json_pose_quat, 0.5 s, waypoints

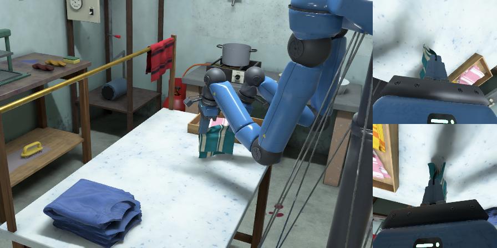R 362 -64 125, 28 5 -96, -60 79 -13, 3. L 452 11 126, 20 -13 -97, 60 -77 22, 3. Base. Camera -90 1344 759, 38 -84 -39, -90 -43 5
{"right": {"position": [0.362, -0.064, 0.125], "rotation": [0.141, -0.323, 0.936, -0.021], "gripper": 0.003}, "left": {"position": [0.452, 0.011, 0.126], "rotation": [0.093, 0.938, 0.327, 0.072], "gripper": 0.003}, "base": [0.000, 0.000, 0.000]}

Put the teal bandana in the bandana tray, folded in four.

{"right": {"position": [0.362, -0.066, 0.125], "rotation": [0.142, -0.323, 0.936, -0.020], "gripper": 0.000}, "left": {"position": [0.452, 0.010, 0.125], "rotation": [0.091, 0.938, 0.327, 0.074], "gripper": 0.000}, "base": [0.001, -0.012, -0.233]}
